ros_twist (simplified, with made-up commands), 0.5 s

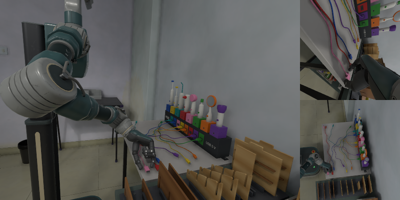R 331 -354 14, -1 -62 -78, 100 -1 0, 16, tips 14 25 124, 15 69 126, 7 44 74, -10 40 66, -21 39 59. Base. Camera 153 -820 355, 35 92 -17, 94 -34 6

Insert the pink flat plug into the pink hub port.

twist: {linear: {x: 0.001, y: -0.001, z: -0.005}, angular: {x: 0.02, y: 0.02, z: 0.02}}
gripper: {position: 0.009}
thumb: {thumb_x: 0.000, thumb_y: 0.010, thumb_z: 0.000}
index: {index_x: 0.000, index_y: -0.015, index_z: 0.000}
middle: {middle_x: 0.000, middle_y: 0.000, middle_z: 0.000}
ring: {ring_x: 0.000, ring_y: 0.000, ring_z: 0.000}
little: {little_x: 0.000, little_y: 0.000, little_z: 0.000}
cmd_vel: {linear: {x: 0.000, y: 0.000}, angular: {z: 0.000}}
